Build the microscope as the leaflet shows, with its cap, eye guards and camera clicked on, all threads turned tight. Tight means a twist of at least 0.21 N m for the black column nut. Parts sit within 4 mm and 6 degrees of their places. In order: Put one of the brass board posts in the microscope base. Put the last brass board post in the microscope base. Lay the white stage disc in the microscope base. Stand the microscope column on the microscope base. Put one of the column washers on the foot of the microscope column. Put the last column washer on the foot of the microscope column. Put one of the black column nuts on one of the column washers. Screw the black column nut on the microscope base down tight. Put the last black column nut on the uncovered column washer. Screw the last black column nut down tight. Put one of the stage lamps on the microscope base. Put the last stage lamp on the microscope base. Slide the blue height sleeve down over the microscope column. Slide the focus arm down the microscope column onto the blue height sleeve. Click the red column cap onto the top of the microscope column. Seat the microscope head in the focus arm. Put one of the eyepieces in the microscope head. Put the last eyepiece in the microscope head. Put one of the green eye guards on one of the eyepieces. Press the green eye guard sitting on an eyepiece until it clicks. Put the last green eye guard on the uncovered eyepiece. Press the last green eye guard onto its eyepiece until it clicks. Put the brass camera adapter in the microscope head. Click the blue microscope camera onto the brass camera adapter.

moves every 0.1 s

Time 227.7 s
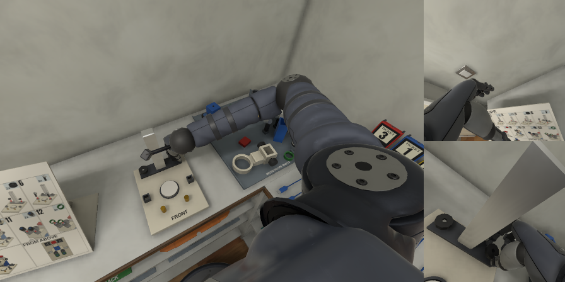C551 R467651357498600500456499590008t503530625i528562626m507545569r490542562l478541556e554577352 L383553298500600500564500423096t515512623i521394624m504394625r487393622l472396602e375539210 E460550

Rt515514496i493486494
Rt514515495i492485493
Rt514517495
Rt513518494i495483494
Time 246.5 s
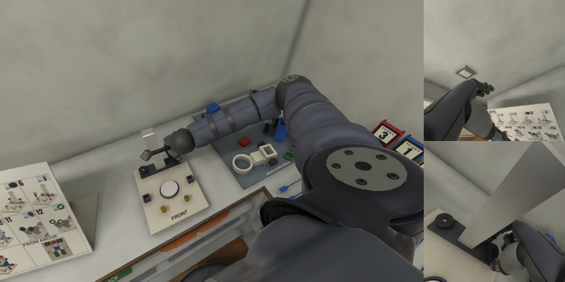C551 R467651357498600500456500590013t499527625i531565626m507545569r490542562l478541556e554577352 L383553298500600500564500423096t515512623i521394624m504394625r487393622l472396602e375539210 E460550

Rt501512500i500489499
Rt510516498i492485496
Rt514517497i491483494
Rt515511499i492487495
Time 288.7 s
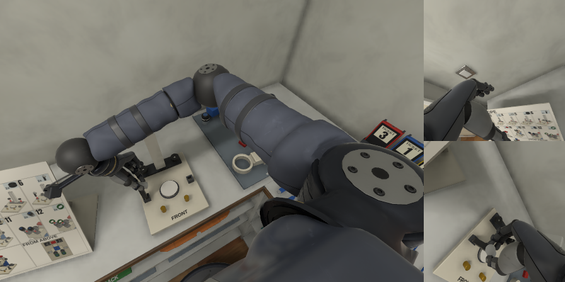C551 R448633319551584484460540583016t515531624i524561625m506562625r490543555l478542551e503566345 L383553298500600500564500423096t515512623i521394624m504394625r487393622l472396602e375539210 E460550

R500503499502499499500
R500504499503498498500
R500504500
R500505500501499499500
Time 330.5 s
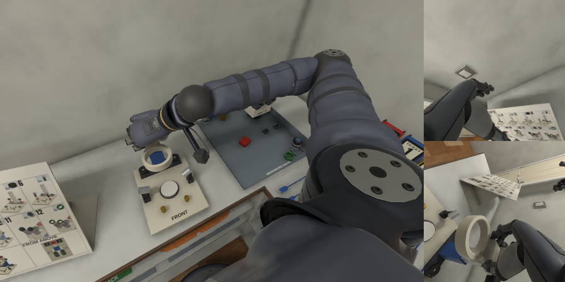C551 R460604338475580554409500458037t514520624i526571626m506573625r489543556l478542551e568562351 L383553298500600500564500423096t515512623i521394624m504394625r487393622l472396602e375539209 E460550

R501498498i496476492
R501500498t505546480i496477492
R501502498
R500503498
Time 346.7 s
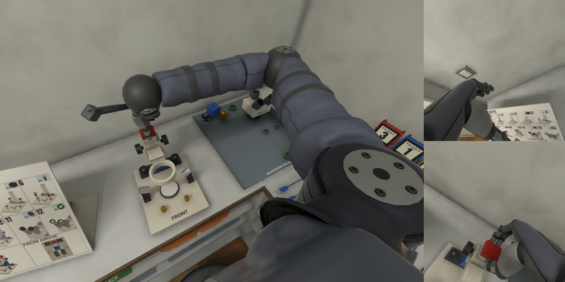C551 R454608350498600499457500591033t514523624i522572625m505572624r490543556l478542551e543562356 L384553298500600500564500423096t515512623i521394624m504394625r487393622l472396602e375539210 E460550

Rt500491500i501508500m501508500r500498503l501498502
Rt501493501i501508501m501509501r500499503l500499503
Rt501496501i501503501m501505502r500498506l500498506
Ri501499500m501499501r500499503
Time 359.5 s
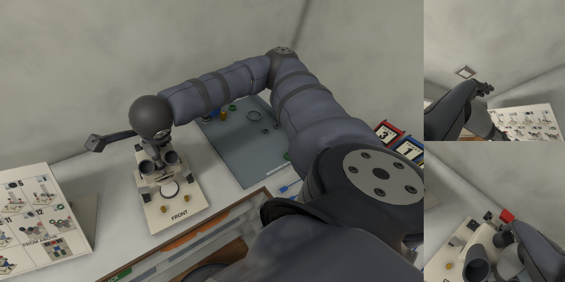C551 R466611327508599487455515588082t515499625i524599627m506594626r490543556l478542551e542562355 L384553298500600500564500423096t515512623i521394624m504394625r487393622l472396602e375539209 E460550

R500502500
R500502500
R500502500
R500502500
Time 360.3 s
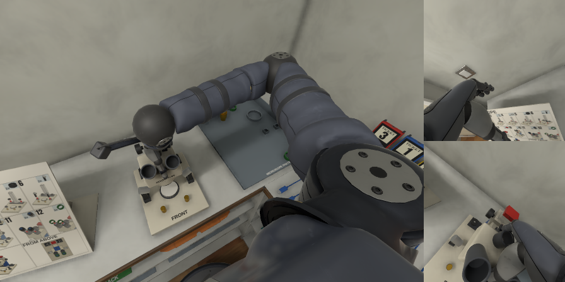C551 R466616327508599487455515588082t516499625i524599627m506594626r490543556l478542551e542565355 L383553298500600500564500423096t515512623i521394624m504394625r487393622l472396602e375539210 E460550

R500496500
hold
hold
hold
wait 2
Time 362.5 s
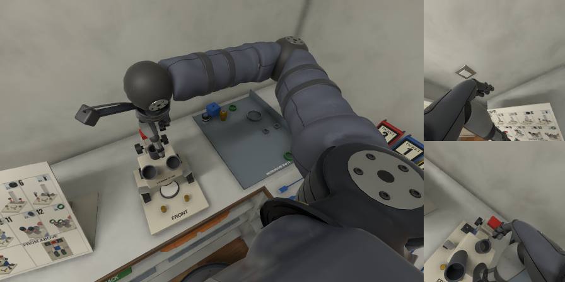C551 R467597333508599488453515587071t515505625i523592626m506590626r490540565l479539559e545557356 L384553298500600500564500423096t515512623i521394624m504394625r487393622l472396602e375539210 E460550

R514473538501491501500t500511500i500489500m500488500
R516482544501489501500t500505500i500490500m500494500e544492494
R517495546502488501500t500503500i500496500m500495500
R516510545502487502500t500502500i500496500
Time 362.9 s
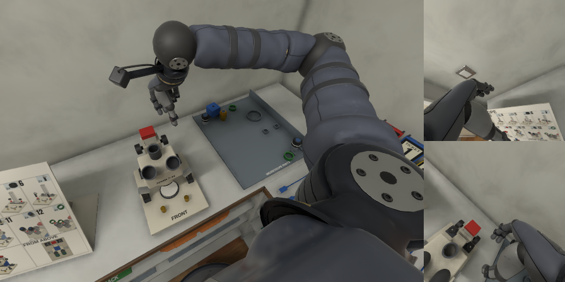C551 R474591351508599491439512579053t515512625i523581626m506580626r490540566l479539559e561554354 L383553298500600500564500423096t515512623i521394624m504394625r487393622l472396602e374539210 E460550

R515523543502486502500t500499500i500500499m500499500
R515529541502485502500t501510499i500494499m500494499r500500499l500500499
R515531540503484503500t500500499i500499500m500499500r500500501l500500501
R515531540502484503500t500501500r500500501
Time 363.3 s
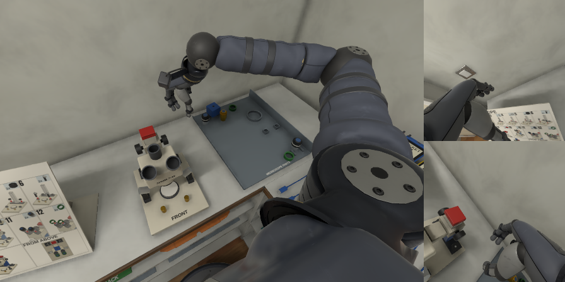C551 R480604369507600495423508563046t515517624i523578625m506577625r490540566l479539560e575559349 L383553298500600500564500423096t515512623i521394624m504394625r487393622l472396602e375539210 E460550

R515532540502484503500l500500501
R515532540502485503500
R515532540502485502500
R514531540502485502500
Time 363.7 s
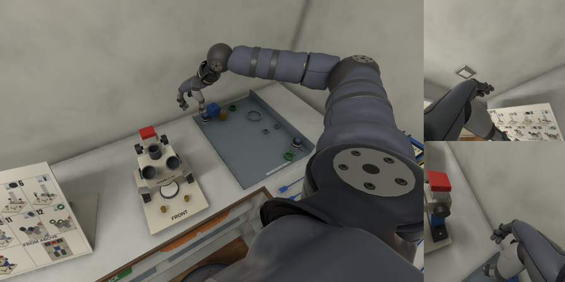C551 R487617386504600498411505545048t515516625i523579625m506578626r490540566l479539560e580562346 L383553298500600500564500423096t515512623i521394624m504394625r487393622l472396602e375539210 E460550

R514531539502486503500
R514531539501487503500
R514532539501488502500e484511506
R513535536501490501500
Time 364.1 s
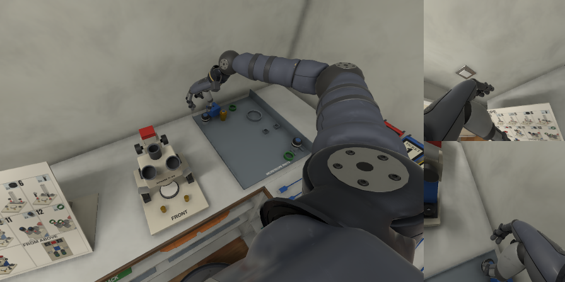C551 R492631403501600499404501528048t515516625i523579625m506578626r490540566l479539560e576567348 L383553298500600500564500423096t515512623i521394624m504394625r487393622l472396602e374539210 E460550

R511534532501493501500
R508529523
R506520514501499500500
R503510506
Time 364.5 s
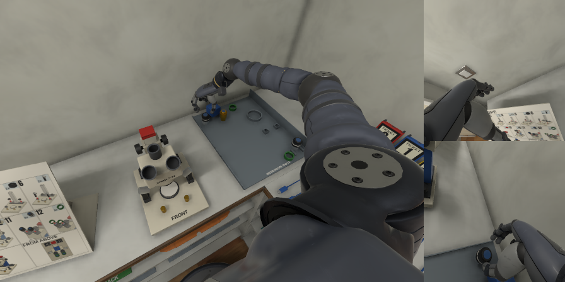C551 R496642411500600499403500523048t515516625i523579625m506578626r490540566l479539560e568574349 L383553298500600500564500423096t515512623i521394624m504394625r487393622l472396602e375539209 E460550

hold
hold
hold
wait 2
R500499501
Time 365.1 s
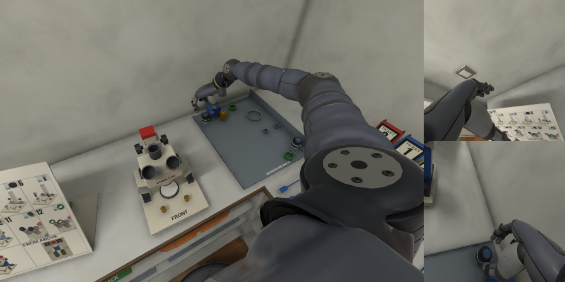C551 R496642412500600500403500523048t515516625i523579625m506578626r490540566l479539560e568574349 L383553298500600500564500423096t515512623i521394624m504394625r487393622l472396602e375539210 E460550

hold
hold
R500500500
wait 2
R501505499
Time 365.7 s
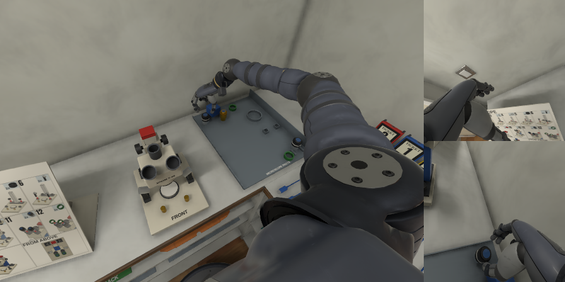C551 R496642412500600500403500523048t515516625i523579625m506578626r490540566l479539560e567574349 L383553298500600500564500423096t515512623i521394624m504394625r487393622l472396602e375539210 E460550

R501512498
R501516498
R501516500
R500513500501500500500
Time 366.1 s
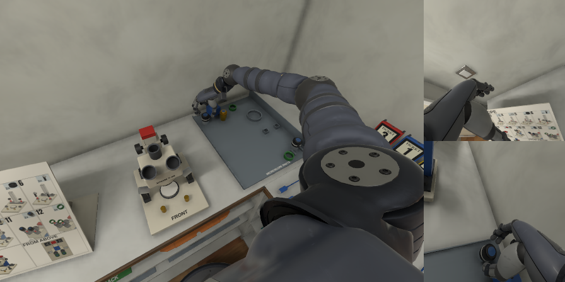C551 R496647411500600500403500523048t515516625i523579625m506578626r490540566l479539560e566577349 L383553298500600500564500423096t515512623i521394624m504394625r487393622l472396602e375539210 E460550

R500511500
R500506500
hold
hold
R500500499t500506500i500494500m500494500
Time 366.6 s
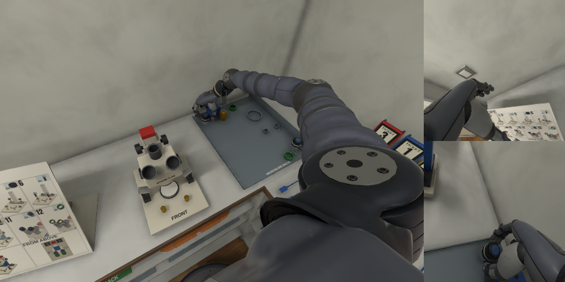C551 R496651412500600501403500523048t515516625i523579625m506578626r490540566l479539560e565578349 L383553298500600500564500423096t515512623i521394624m504394625r487393622l472396602e375539210 E460550

Rt500513500i500488500m500488500
Ri500488500m500487500
Rt500511500i500488500m500488500
Rt500507498i500498499m500497498r500500499l500500499
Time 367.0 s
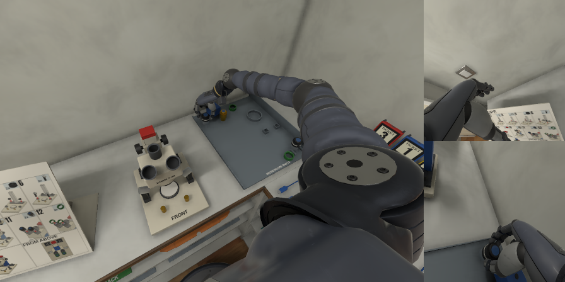C551 R496650411500600501403500523030t515523625i524568626m506568627r490540566l479539560e566578349 L383553298500600500564500423096t515512623i521394624m504394625r487393622l472396602e375539210 E460550

Rt501519494i499495497m500494495r500500497l501500497
Rt503529490i498490496m499489494
Ri498488496m499487494r500500497l501501497
Rt502527491i498485496m499484495r500500497l501501497
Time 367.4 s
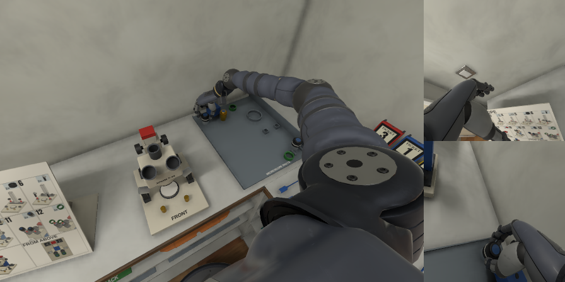C551 R496651411500600501403500523028t516526624i524569625m506569625r490540563l479539557e566578349 L383553298500600500564500423096t515512623i521394624m504394625r487393622l472396602e375539210 E460550

Rr500500497
R500498500m500485495r500500497l500500498
R500494500r500500497l500500498
R500489500
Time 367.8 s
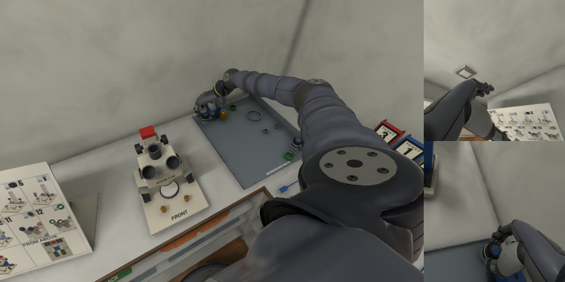C551 R496650411500600501403500523028t516526624i524568625m506568625r491540559l479540554e566578349 L383553298500600500564500423096t515512623i521394624m504394625r487393622l472396602e375539210 E460550

R500485500r500501498l500501498
R500485500
R500486500
R500490500r499501499l500501499
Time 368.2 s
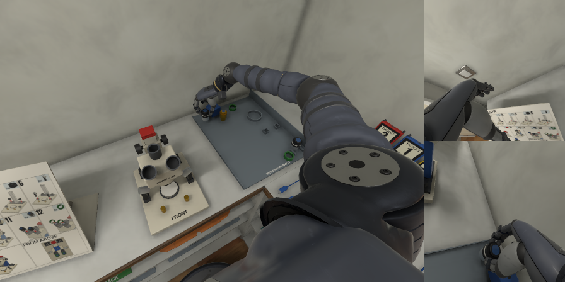C551 R496644411500600501403500523028t516526624i524568625m506568625r491541557l479541552e568575349 L383553298500600500564500423096t515512623i521394624m504394625r487393622l472396602e375539210 E460550

R500494500
hold
Rr500501499
hold
R499496497500499500500
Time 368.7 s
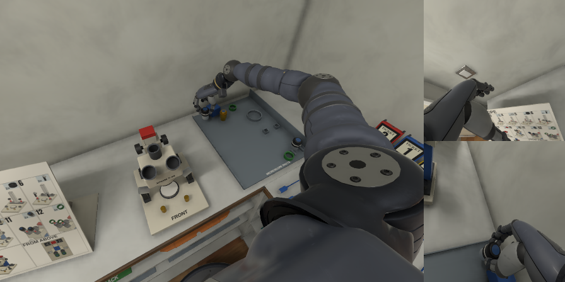C551 R496642411500600501403500523028t516526624i524568625m506568625r490542556l478541551e568575349 L383553298500600500564500423096t515512623i521394624m504394625r487393622l472396602e375539210 E460550

R497485491500498499500
R496473483500495498500e511484500
R494463475501489497500e512480500
R492458471502484496500e510480500
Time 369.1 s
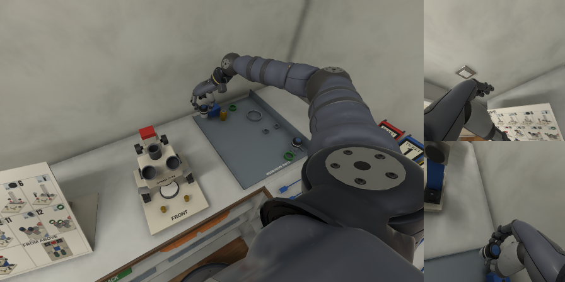C551 R494633405503600501401503515028t516526624i524568625m506568625r490542556l478541551e572569349 L383553298500600500564500423096t515512623i521394624m504394625r487393622l472396602e375539210 E460550

R491459469502482495500
R491464469502481495500
R491468470503481496500
R492471470503482496500
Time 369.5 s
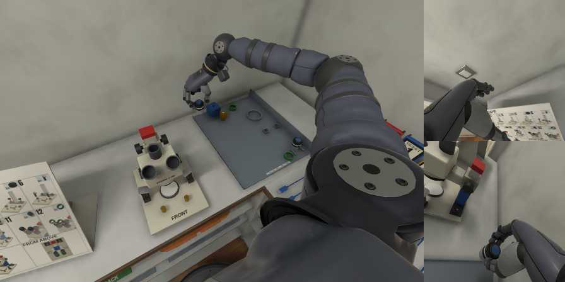C551 R491617392508599508401509488028t516526624i524568625m506568625r490542556l478541551e574563349 L383553298500600500564500423096t515512623i521394624m504394625r487393622l472396602e375539210 E460550

R492474469504482495500
R492476468504481496500
R492478468504481497500
R492481468504482497500
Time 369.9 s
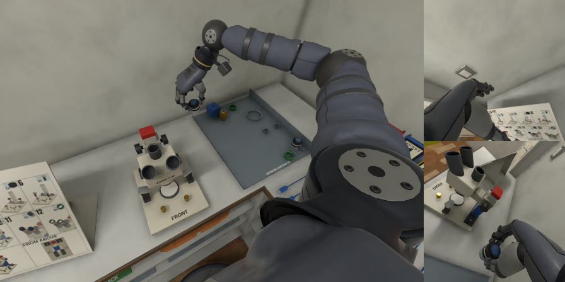C551 R488606379511598517409517463028t516526624i524568625m506568625r490542556l478541551e574560349 L383553298500600500564500423096t515512623i521394624m504394625r487393622l472396602e375539210 E460550

R492483467504482496500
R492484466504482497500
R492486466505481498500
R493488465505481498500e493492503
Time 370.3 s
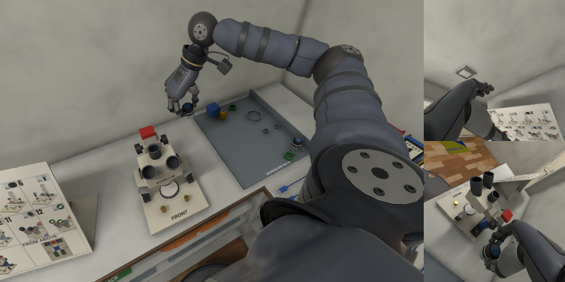C551 R484600365509596527423524441028t516526624i524568625m506568625r490542556l478541551e571559350 L383553298500600500564500423096t515512623i521394624m504394625r487393622l472396602e375539210 E460550

R493488465505482498500t501528490i498486496r500501500
R493489464505482499500
R493491463505482499500
R493491463505482499500
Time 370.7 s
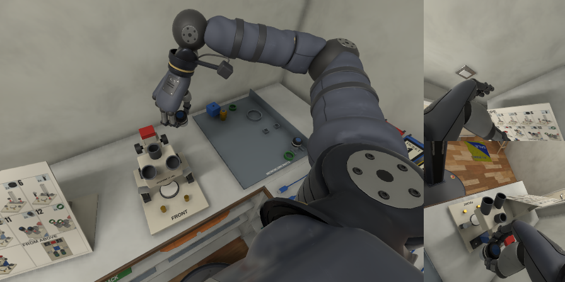C551 R481595351503593536442531425028t515526624i523568625m506569625r490543556l478541551e568556352 L383553298500600500564500423096t515512623i521394624m504394625r487393622l472396602e375539210 E460550

R492490462505482500500
R492490461505482501500
R492490459505481501500
R492489457505481501500
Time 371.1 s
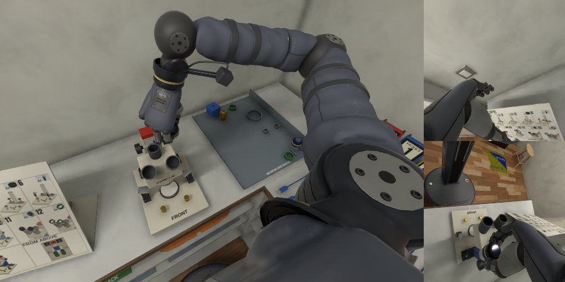C551 R477591334491590543464538415028t515526624i523568625m506569625r490543556l478541551e561554354 L383553298500600500564500423096t515512623i521394624m504394625r487393622l472396602e375539210 E460550

R491488454505482501500
R490490452505483502500e467489504
R487498453504486502500e463491503
R485507459502490501500
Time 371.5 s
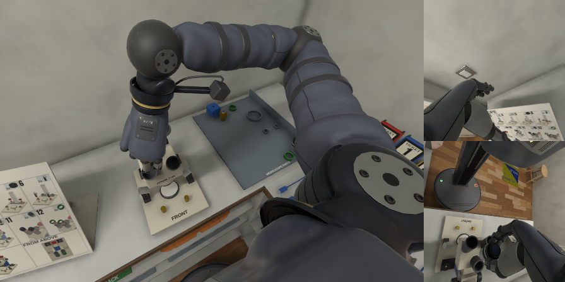C551 R472588315478586546484544412028t515526624i523568625m506569625r490543556l478541551e547551356 L383553298500600500564500423096t515512623i521394624m504394625r487393622l472396602e375539210 E460550

R486515472
R489517484
R494511494500500501500
hold
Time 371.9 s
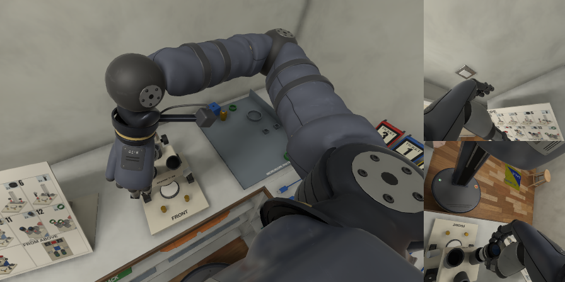C551 R467593306476585546488545411028t515526624i523568625m506569625r490543556l478541551e537553356 L384553298500600500564500423096t515512623i521394624m504394625r487393622l472396602e375539210 E460550

hold
hold
R500500500
R501502501500499500500
